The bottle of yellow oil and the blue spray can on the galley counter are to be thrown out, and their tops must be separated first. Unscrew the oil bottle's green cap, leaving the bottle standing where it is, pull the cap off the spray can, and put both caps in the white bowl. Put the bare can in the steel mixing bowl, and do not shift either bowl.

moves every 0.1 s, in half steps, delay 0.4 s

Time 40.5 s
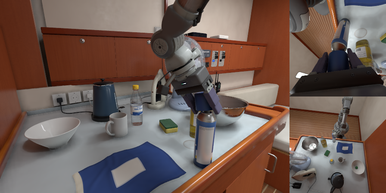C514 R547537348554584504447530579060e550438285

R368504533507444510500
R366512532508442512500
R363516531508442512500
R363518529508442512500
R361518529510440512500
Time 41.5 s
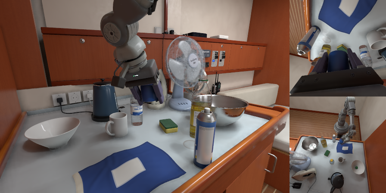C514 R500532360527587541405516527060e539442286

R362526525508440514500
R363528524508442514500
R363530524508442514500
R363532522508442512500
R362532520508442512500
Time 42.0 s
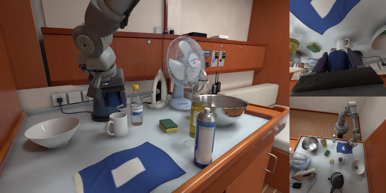C514 R468538365498586551402508483060e530451292

R364532520508442512500
R366536519508444514500
R376550523508450512500
R391566527505458511500
R418582527504474507500
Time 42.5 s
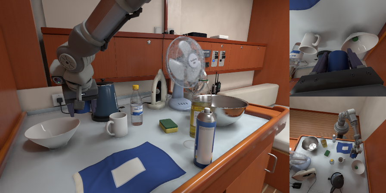C514 R437545370468582548419502442060e522466304

R444588529502488506500
R465576522
R478560517
R485542513
R488532508
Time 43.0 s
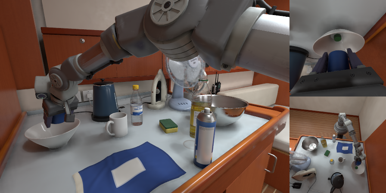C514 R412559375449578537441500419060e513494315

R493520506
hold
R501500502
hold
hold
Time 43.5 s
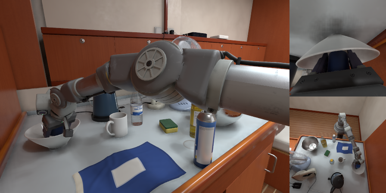C514 R407570378448577537442500419060e509508315

R500500500500500500511
hold
hold
hold
R501496498
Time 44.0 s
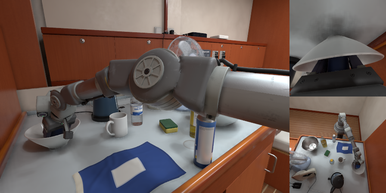C514 R407571379448577537442500419060e509509314

R509480493
R518458489
R526430482
R537414475
R554406472499502498500
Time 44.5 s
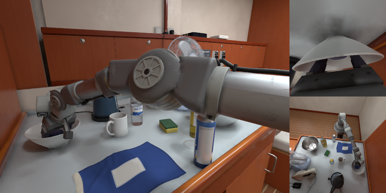C514 R407571378448577537442500419071e509509314

R577410470498506499500
R599428468495510497500e573370479
R613446468495514495500e575380472
R622458469494516493500e573392465
R627462470494516493500
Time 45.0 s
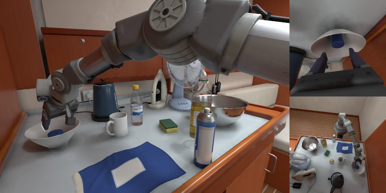C514 R417552373448577538441500420071e519481314

R627466470492516494500
R627468472492516494500
R627468470494518493500
R626468468494518493500
R626470468494518493500
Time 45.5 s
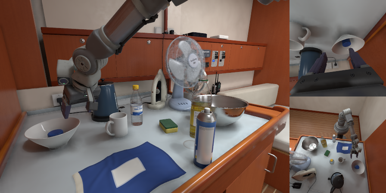C514 R444542366455579541432498427071e536455305

R627472472492516494500
R627474472492516494500
R627474470494518493500
R626476468494518493500
R628478468494518493500
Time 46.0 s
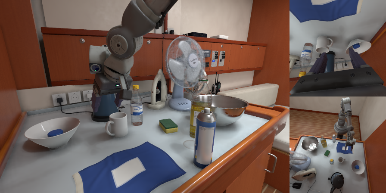C514 R470535360462582543423498436071e549442295

R629480470493516496500
R629480470493516496500
R629482470492516494500
R629482470494518493500
R628482468494518493500
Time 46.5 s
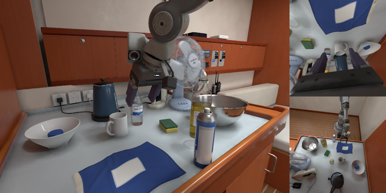C514 R503529353472586543415498448071e568431277

R629484470494518493500
R625490471493516496500
R614500476493514496500
R575516487495510497500
R537530500
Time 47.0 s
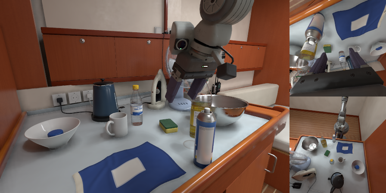C514 R532525346481588543408499460071e575428257

R510528506
hold
hold
hold
hold
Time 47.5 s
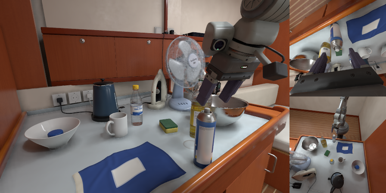C514 R548529344485590541406499467071e577428253

R497518505499500498514
R496540509
R494564516
R492574517
R492576517
R494572514
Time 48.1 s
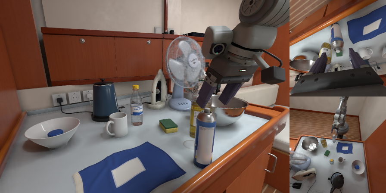C514 R548531344486590541406500467071e576428256

R495556512
R496538507
R497518505
hold
hold
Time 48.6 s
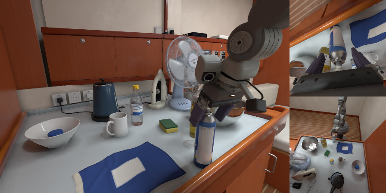C514 R546548348486590541406500467085e574430274

R502500499
hold
R500500500500500500460
R500500500500500500460
R500500500500500500460
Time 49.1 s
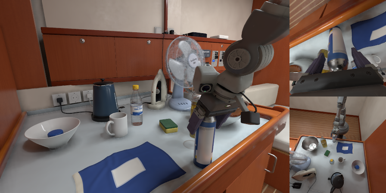C514 R546551349486590541406500467085e573431277

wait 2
R499498498500500500460
R499498498500500500490
R500498500500500500490
R500496500500500500490
R499478502
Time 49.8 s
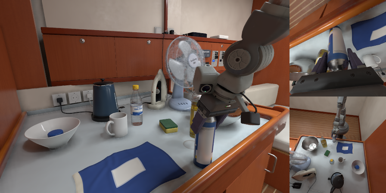C514 R546551349486590541406500467060e573431277

R497460503
R495446505
R495446504
R497460505
hold
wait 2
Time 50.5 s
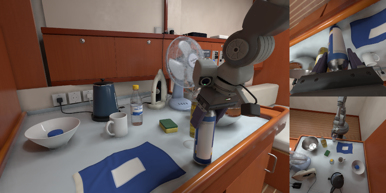C514 R545545350486590541406500467060e575429271

hold
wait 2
R504472501
R512446505501502502500
R534424517501506502500
R561422532500510500500
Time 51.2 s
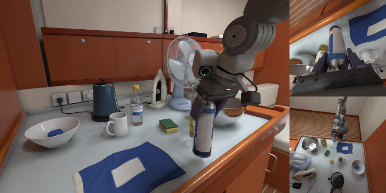C514 R545541350486590541406500467060e575429269

R582424547502514499500
R594428552502516499500
R596430554502516499500
R595432556502516499500
R591436564502518499500
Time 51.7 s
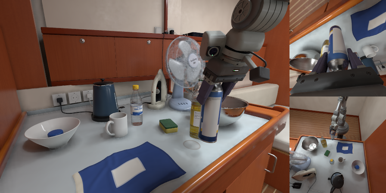C514 R554527355487590541404500472060e576428261

R589442572502518499500
R582450585499520498500
R576460593499520498500
R564470602502520499500
R555482611504520499500
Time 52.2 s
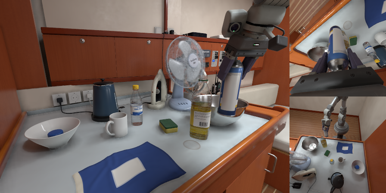C514 R575512369493590543401499485060e579429265

R544494617502520499500
R535506621502518499500
R531520618502516499500
R528536615504514499500
R525558603504512499500
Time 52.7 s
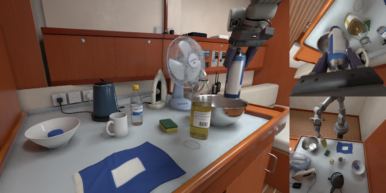C514 R589506390500590543400500499060e582432281

R520576592502508499500
R518592576
R514604563
R509612547
R505612532
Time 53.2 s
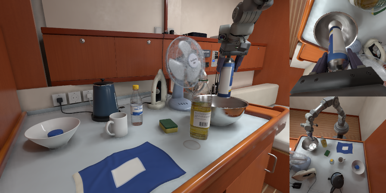C514 R597516418505590543401500511060e585446310

R501596516
R499574504
R498550499
R497534497
R497526497
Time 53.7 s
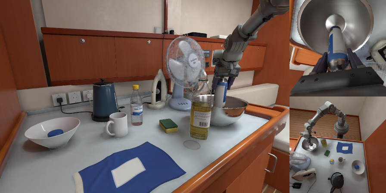C514 R599540429506590543401501512060e587459324

R498522499
hold
R499504498
hold
hold
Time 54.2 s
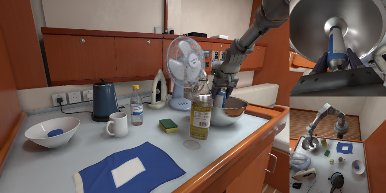C514 R599550429505590543401500512060e587462327

hold
R500500500500500500528
hold
hold
hold
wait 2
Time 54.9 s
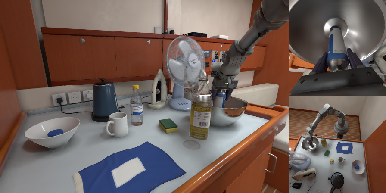C514 R599550429505590543401500512060e587462327

R499496498
R499478488
R498454478
R496430466
R495418460
R493410454
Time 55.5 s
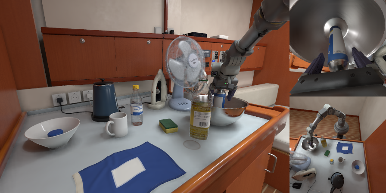C514 R599550429505590543401500512088e587461326

R492406450
R492408450
R493416452
R495434462
R497452474
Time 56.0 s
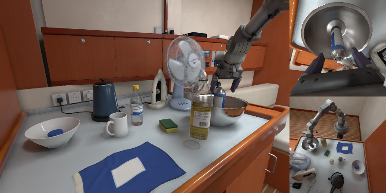C514 R598533420505590544401500512088e586449315

R498476486
hold
R499498498
hold
hold
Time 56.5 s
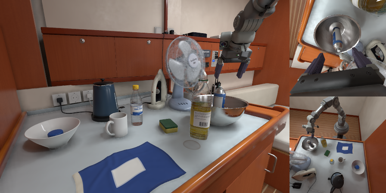C514 R597518412505590543401500512088e584442305

hold
hold
hold
hold
hold
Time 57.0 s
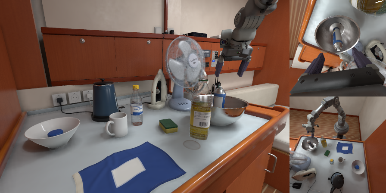C514 R597517411505590543401500512088e584442305

hold
hold
hold
